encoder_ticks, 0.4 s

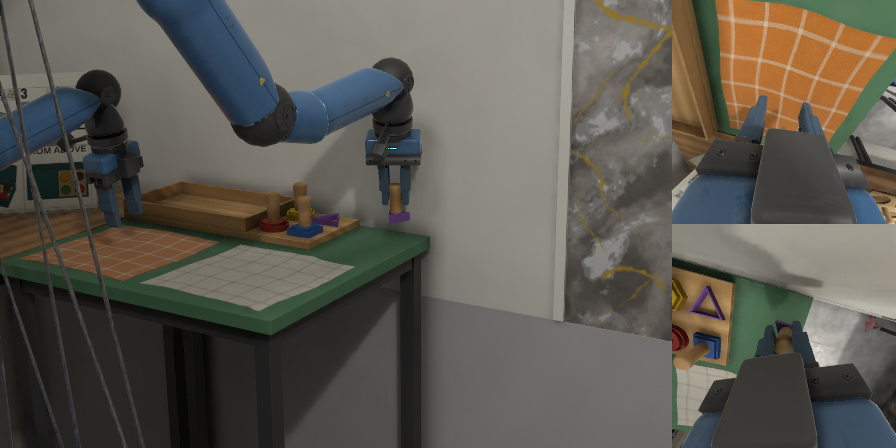R joints 6 31 67 7 -86 -31, 666 -254 884, 23 10 -97, 42 -91 1, 25. L joints -20 -13 123 -4 -100 -71, 371 127 873, 17 0 -98, -98 -1 -17, 47. Torso joints 718. Base. Camera -964 -1186 1360, 81 53 -27, 54 -84 -2
2121,2401,2815,2128,1073,1693,25,1826,1903,3442,2008,907,1239,47,718,0,0,2048

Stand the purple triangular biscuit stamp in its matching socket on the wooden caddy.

2088,2419,2790,2146,1048,1555,12,1826,1903,3442,2008,907,1239,47,718,0,0,2048
